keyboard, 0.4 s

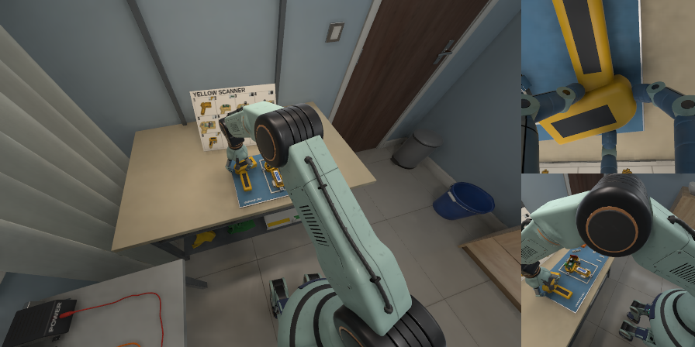R -99 660 516, 2 100 4, -92 0 40, 57, tips 0 -36 146, 30 18 146, -33 21 146. Base. Camera 1512, 0 81 58, 100 0 0

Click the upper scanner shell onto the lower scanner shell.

> d42 r55 w6 x15 index 1 0 1
